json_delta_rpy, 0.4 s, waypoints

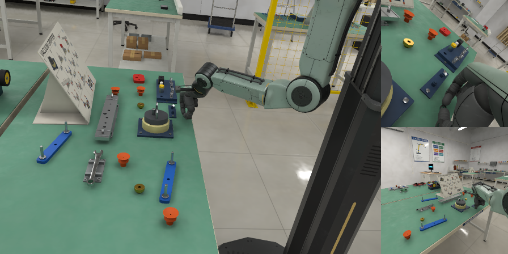R 428 -274 815, 2 -4 -100, 39 -92 4, 1, tips 22 41 129, 25 67 131, 8 54 76, -13 51 68. Base. Camera 316 928 1432, 6 -87 -48, -98 -13 11

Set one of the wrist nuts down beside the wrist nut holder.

{"arm": {"position": {"x": 0.0, "y": 0.0, "z": -10.6}, "rotation": {"roll": 0.1, "pitch": 0.2, "yaw": -0.5}, "grip": 0.00, "thumb": {"thumb_x": 0.4, "thumb_y": 4.8, "thumb_z": -1.9}, "index": {"index_x": 0.8, "index_y": -4.6, "index_z": -2.4}, "middle": {"middle_x": 0.0, "middle_y": -0.8, "middle_z": 0.5}, "ring": {"ring_x": 0.0, "ring_y": -0.8, "ring_z": 0.4}}}
